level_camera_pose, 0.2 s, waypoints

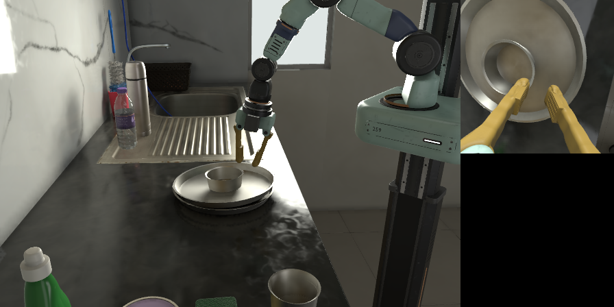R 40 386 927, -15 99 4, 95 16 -26, 24. Camera 1340, 0 37 93, 100 1 0
R510596482485599504595516474024

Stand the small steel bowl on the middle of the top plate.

R525585478485599504595515474064
